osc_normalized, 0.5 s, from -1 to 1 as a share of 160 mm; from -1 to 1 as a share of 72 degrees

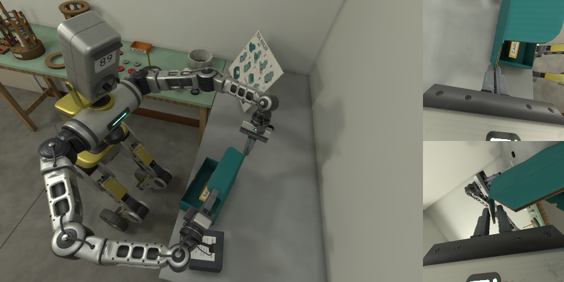R 563 -93 227, 0 100 -1, -30 -1 -95, 17. L 591 154 182, -3 -47 -88, -100 1 3, 2. Base. Camera 656 -396 907, -23 57 -79, 89 45 7

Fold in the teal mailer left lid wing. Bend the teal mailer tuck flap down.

[-0.001, -0.243, 0.017, -0.037, -0.070, 0.003, 0.46, 0.000, 0.000, 0.000, 0.000, 0.000, 0.000, 1.00, 0.000, 0.000, 0.000]
